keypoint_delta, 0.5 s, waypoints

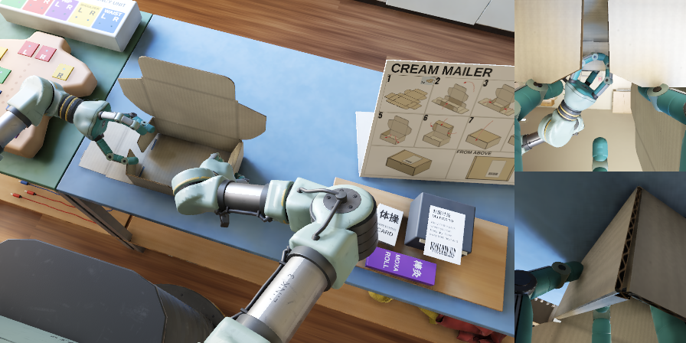R -70 880 380, 15 84 52, -96 0 28, 12, tips 0 -27 145, 4 6 138, -6 5 139. L -264 817 439, 91 25 -33, 16 51 85, 84, tips 0 51 147, 44 -25 147, -42 -25 146. Base. Camera 921, 1 92 40, 100 -1 0

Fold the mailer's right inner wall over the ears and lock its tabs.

R501514491496485523518485517t500506499i502497503m500498502 L500459496491467447511530552t500470493i464521487m536521488 B500500500
